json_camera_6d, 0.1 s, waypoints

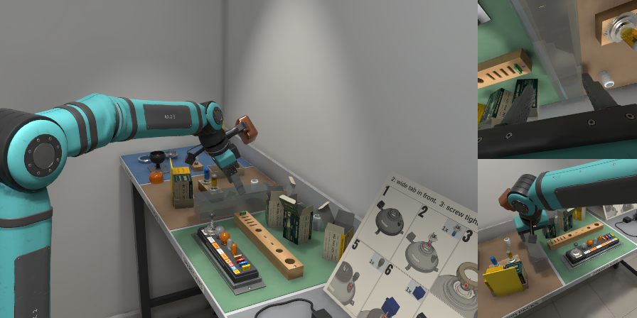R -8 72 1318, 38 80 46, -34 -35 88, 76. Camera 636, 2 -93 -36
{"arm": {"position": [-0.008, 0.072, 1.318], "rotation": [-0.862, 0.487, -0.140, -0.337, -0.346, 0.875], "gripper": 0.076}}

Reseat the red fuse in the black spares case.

{"arm": {"position": [0.002, 0.088, 1.249], "rotation": [-0.913, 0.397, 0.092, -0.063, -0.359, 0.931], "gripper": 0.040}}
